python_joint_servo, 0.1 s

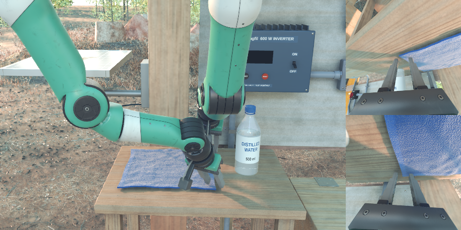R joints -1 16 67 -6 -52 17, 470 -214 21, 51 -7 -85, 22 97 5, 32. L joints -74 17 59 -36 -51 60, 236 -204 22, 57 -31 -76, 50 86 3, 29. Torso joints 323. Base. Camera -689 -80 491, 96 -1 -29, -1 -100 1
right.servo_j([-0.013, 0.280, 1.164, -0.103, -0.907, 0.293])
right.gripper.move(0.032)
left.servo_j([-1.286, 0.301, 1.029, -0.636, -0.895, 1.047])
left.gripper.move(0.029)
torso.move(0.323)
base.move(0.000, 0.000, 0.000)

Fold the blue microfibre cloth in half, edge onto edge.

right.servo_j([-0.014, 0.306, 1.112, -0.110, -0.904, 0.301])
left.servo_j([-1.285, 0.324, 0.981, -0.638, -0.892, 1.057])
